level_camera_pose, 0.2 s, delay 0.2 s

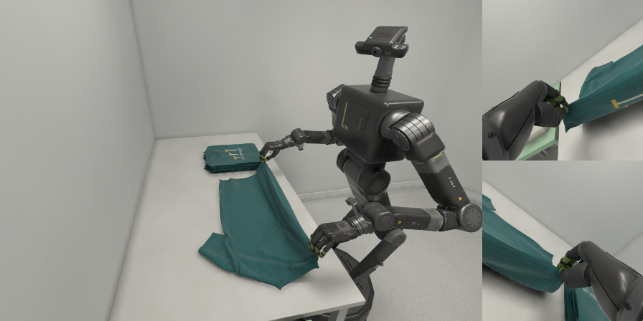R 133 657 1189, -47 88 -9, -86 -48 -16, 0, tips 13 50 120, 20 59 126, 3 61 127, -12 52 122, -27 54 109. L 252 656 587, -47 88 -9, 86 48 17, 0, tips 17 -50 120, 21 -62 127, 3 -55 124, -12 -51 122, -27 -53 109. Base. Camera 784, 0 48 88, 100 0 0
R533664547453588491414452484000t500500500i500500500m500500500r500500500l500500500 L563664397453588491586548517000t500500500i500500500m500500500r500500500l500500500 B500500500

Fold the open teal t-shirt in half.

R541674549457590492412456483000t507526483i500476489m501485493 L571674398457590491588544517000t503473483i499527488m501509495
